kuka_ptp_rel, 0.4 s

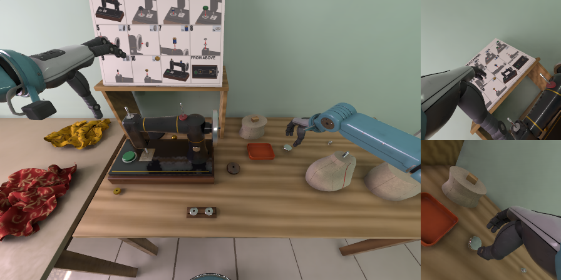R joints 73 52 -68 80 54 -53 32, 648 -357 71, 1 -1 -100, 100 0 1, 49, tips 15 15 124, 24 79 125, 6 78 126. L joints 108 77 -77 134 51 -50 55, 534 236 367, 56 -18 -81, -77 26 -58, 96, tips 15 32 111, 21 -124 111, 4 -125 112. Torso joints 223. Base. Head 0 46. Camera 184 0 538, 70 0 -72, 0 -100 0

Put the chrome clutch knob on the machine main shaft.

R: PTP_REL {A1 -0.34, A2 -0.20, A3 -0.04, A4 -0.42, A5 -0.17, A6 0.47, A7 -0.05}
R: GRIP(48.9)
